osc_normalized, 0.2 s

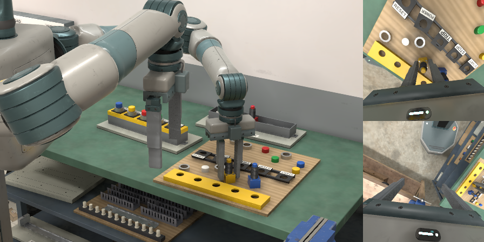R 495 -166 311, 0 0 -100, 0 100 0, 128. L 547 281 33, 0 0 -100, 86 52 0, 36. Base. Camera 807 -1221 820, -24 89 -38, 97 25 0

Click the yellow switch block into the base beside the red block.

[0.000, 0.000, 0.000, 0.000, 0.000, 0.000, -1.00, 0.002, -0.001, 0.000, 0.000, 0.000, 0.000, 1.00, 0.000, 0.000, 0.000]
